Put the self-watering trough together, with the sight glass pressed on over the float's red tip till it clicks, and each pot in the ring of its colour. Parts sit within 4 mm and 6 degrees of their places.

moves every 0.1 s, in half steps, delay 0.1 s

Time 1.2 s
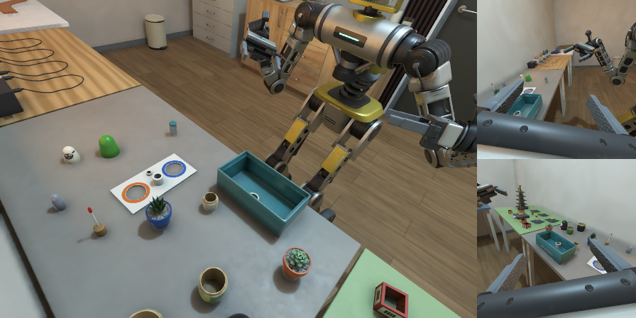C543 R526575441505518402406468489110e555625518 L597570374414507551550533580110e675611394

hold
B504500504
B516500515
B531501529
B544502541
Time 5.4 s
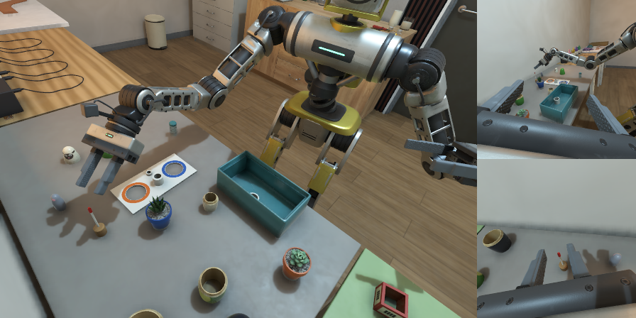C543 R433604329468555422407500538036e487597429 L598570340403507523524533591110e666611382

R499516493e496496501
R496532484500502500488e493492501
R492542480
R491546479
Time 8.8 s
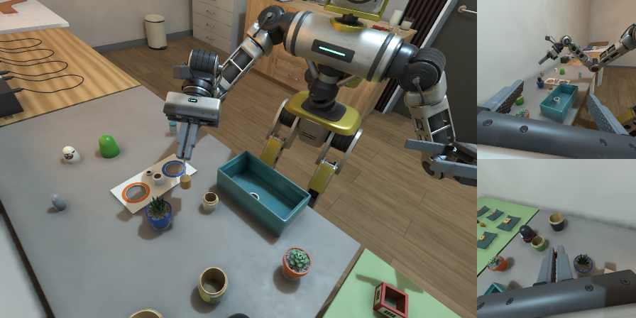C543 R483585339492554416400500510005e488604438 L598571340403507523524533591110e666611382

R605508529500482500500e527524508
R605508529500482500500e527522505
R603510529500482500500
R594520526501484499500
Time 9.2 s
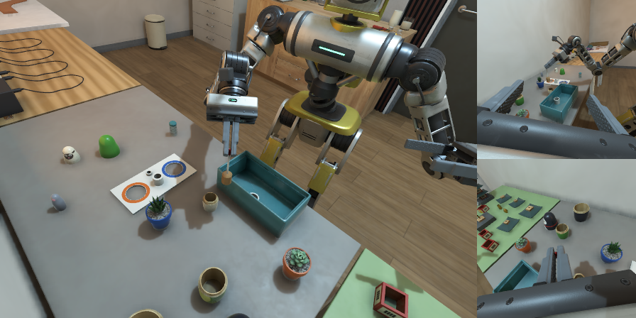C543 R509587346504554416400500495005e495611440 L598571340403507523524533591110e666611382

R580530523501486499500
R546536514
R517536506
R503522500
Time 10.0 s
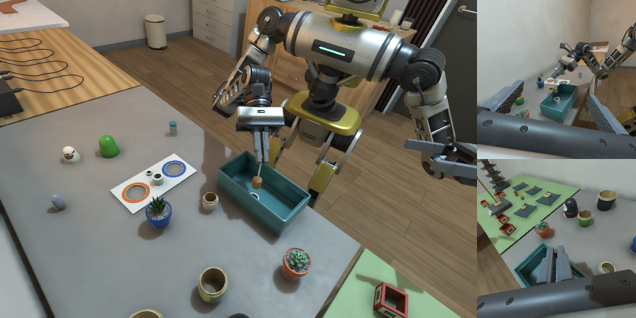C543 R523596350511554417401500487005e499615445 L598570340403507523524533591110e666611382

R499530499
R500544500500498500500
R500550500
R500546500
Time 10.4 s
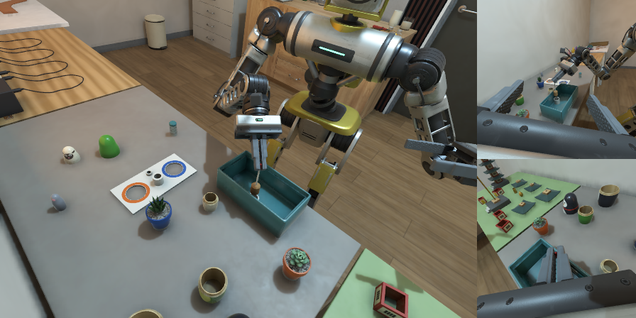C543 R523603350512555417401500486005e500617449 L598571340403507523524533591110e666611382

R500536500
R500532500
R500536500
R500532500
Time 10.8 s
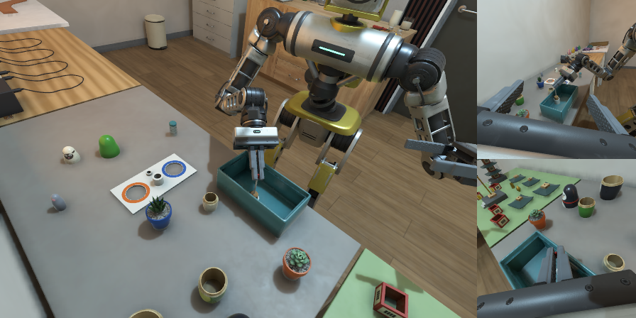C543 R523611350512555417401500486005e501619455 L598571340403507523524533591110e666611382

R499524501
R499512501
hold
hold
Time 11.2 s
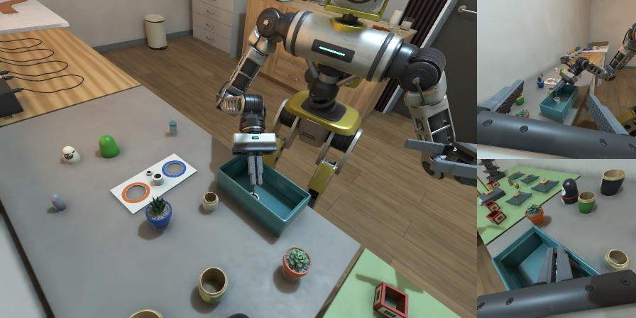C543 R523615350512554417401500486005e502620458 L598570340403507523524533591110e666611382

R500502500500500500519
hold
hold
R501498499
hold
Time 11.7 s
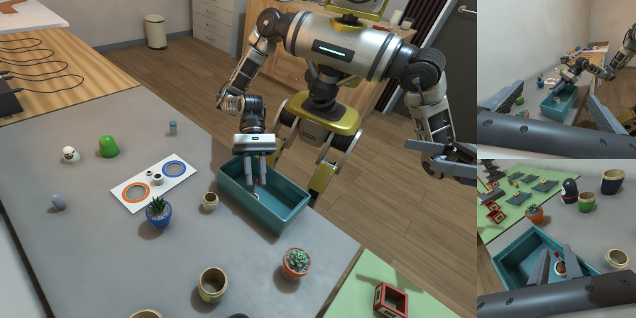C543 R523616350512554417401500486024e502620458 L598571340403507523524533591110e666611382

hold
hold
R498488507
R497472514
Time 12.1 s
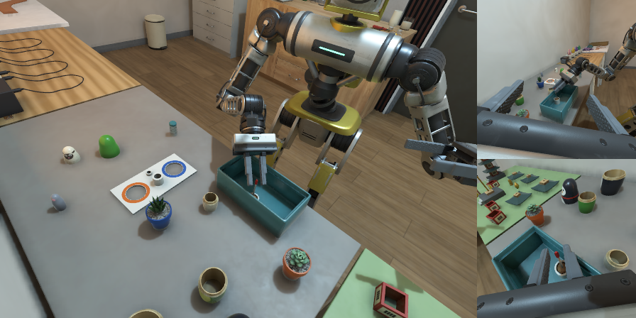C543 R523615351512554417401500486024e502620458 L598571340403507523524533591110e666611382

R490454524501502501500
R478446532501504501505
R448464533503512500500e484494512
R420492529504522499505e485496528
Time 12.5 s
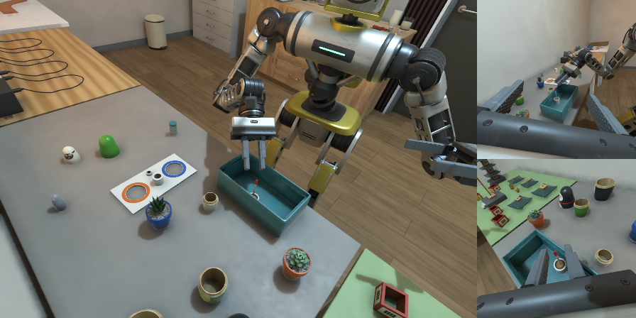C543 R519605356509555417401499489029e499618457 L598571340403507523524533591110e666611382

R406512526504526499500
R400518523504528502505
R400522523504528502500
R400522523504528499504
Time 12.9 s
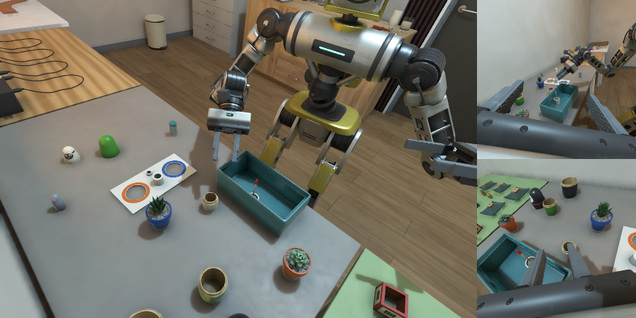C543 R499608362493558419400500509038e496617465 L598570340403507523524533591110e666611382

R402524522504526499500
R401522520504526499504
R400522523504528499500
R403522523504528499504
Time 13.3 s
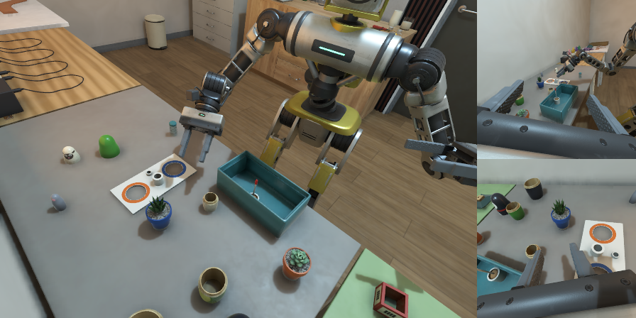C543 R474613367476561424405501531046e492615472 L598571340403507523524533591110e666611382

R412526518504524499500
R423530512503520500500
R450530506503514500500
R477528499
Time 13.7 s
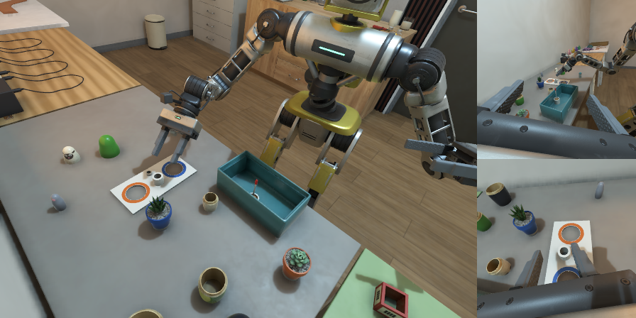C543 R459619370466563430410500544050e491614473 L598571340403507523524533591110e666611382

R494518497
hold
hold
hold
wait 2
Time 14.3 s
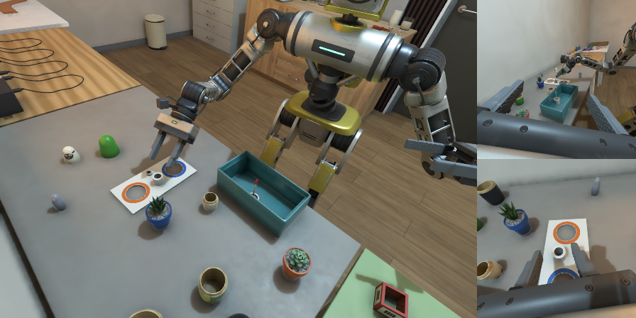C543 R457622370465563431411500545050e492615473 L598571340403507523524533591110e666611382

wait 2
R497516494
R495532489500502500492
R492544483
R491550481
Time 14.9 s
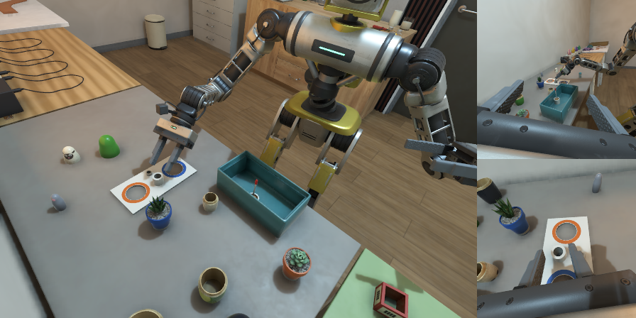C543 R456627368464563431411500546042e493615472 L598571340403507523524533591110e666611382

R492544483
R493534487
R496518493
hold
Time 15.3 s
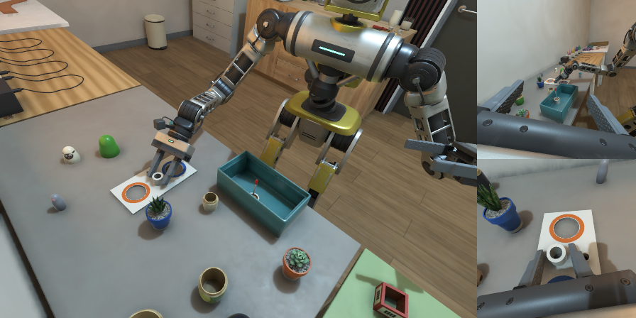C543 R455635365464563431411500546042e495617470 L598571340403507523524533591110e666611382

hold
R500498500500500500460
R500500500500500500460
R500500500499500501460
R500500500500500500490
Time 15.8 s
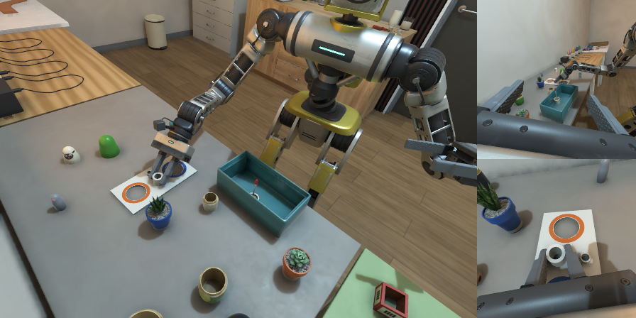C543 R455635365464563431411500546028e495617470 L598570340403507523524533591110e666611382

R500500500500500500490
R500500500499500501490
hold
hold
R500484500
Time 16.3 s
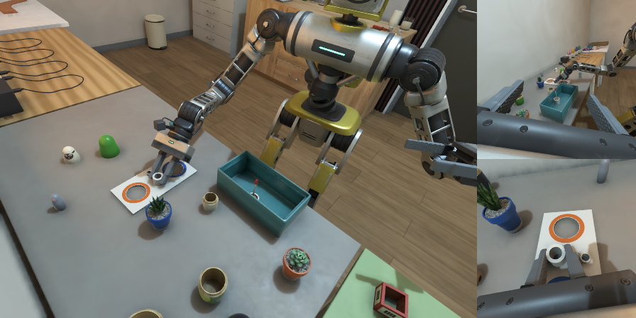C543 R455635365464563431411500546028e495617470 L598571340403507523524533591110e666611382

R500464500
R497436500
R500418500
R500410500
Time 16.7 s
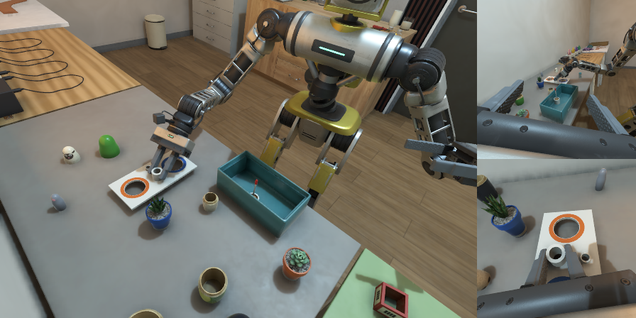C543 R455628365464562431411500546028e493616469 L598571340403507523524533591110e666611382

R503408500500498500500
R513412499500492500500e472478471
R528420498501484501500e475478474
R545446495501474501500
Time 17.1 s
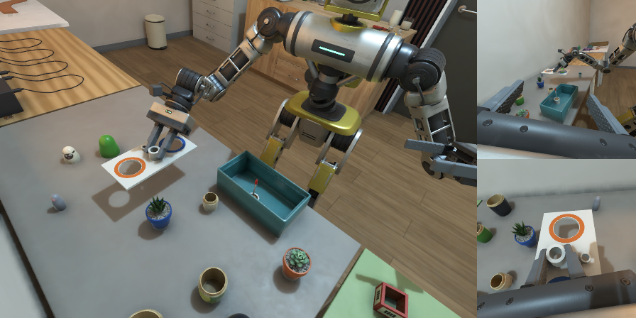C543 R456608365466563430410500544028e487611464 L598571340403507523524533591110e666611382

R558474494501468501500
R565494493503464500500
R567500494501462501500
R567500494501464501500
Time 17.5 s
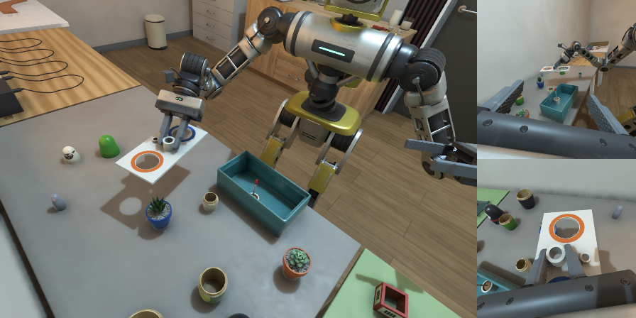C543 R468601364482564425403499522028e484608463 L598570340403507523524533591110e666611382

R567502494501464501500
R567502494501464501500
R565500496501464501500
R565500496501462501500e502500487
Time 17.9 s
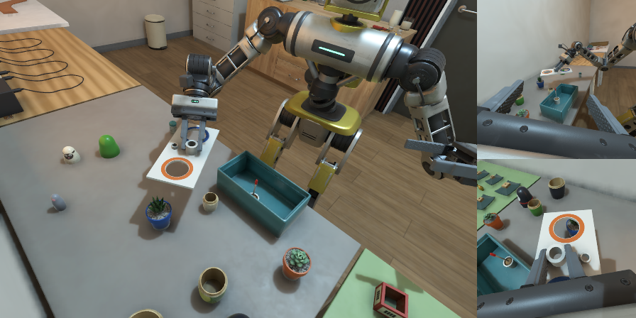C543 R482601363502564424400497495028e483608463 L598571340403507523524533591110e666611382

R565502496501462501500
R565502496501464501500
R565500496500464503500
R565502496499464501500
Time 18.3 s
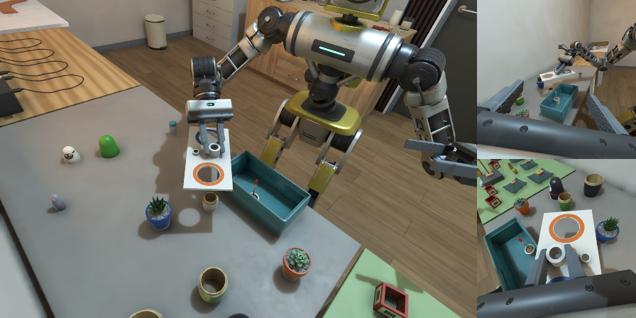C543 R497601362523565428406496467028e483607460 L598571340403507523524533591110e666611382

R565502496500464500500
R565500496501464501500
R565500499500464503500
R565502499500464503500
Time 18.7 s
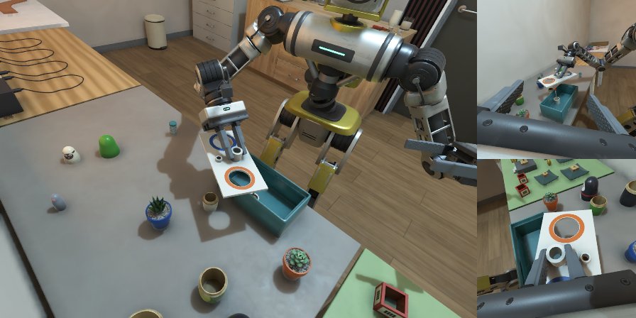C543 R513602361543566438421495439028e484606453 L598571340403507523524533591110e666611382

R564502497500464503500e515500461
R565504496499464501500
R562506496499466501500
R545516498500474500500
